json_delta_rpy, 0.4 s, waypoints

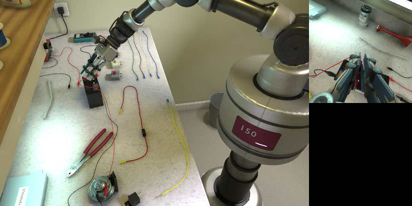R 265 -691 156, 69 -32 -65, -42 -91 0, 10. Camera 781 27 751, -60 -43 -68, -58 81 0

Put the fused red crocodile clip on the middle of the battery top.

{"arm": {"position": {"x": 3.0, "y": -7.6, "z": -1.5}, "rotation": {"roll": -0.3, "pitch": -0.2, "yaw": -0.1}, "grip": 0.00}}
